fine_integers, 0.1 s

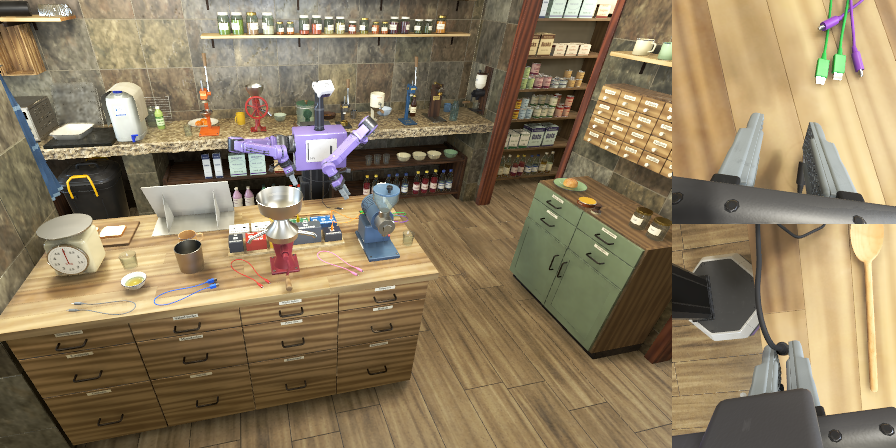R 379 -205 153, -2 37 -93, 100 7 0, 10. L 459 92 80, 20 50 -84, 92 -39 -1, 38. Base. Camera 2397 -405 1128, -83 19 -53, 21 98 1
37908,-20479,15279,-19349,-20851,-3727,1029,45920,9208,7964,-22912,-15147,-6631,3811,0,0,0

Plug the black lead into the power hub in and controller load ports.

37877,-20511,15302,-19348,-20823,-3763,0,46865,3283,7029,-22000,-16115,-6495,3811,-2,0,0
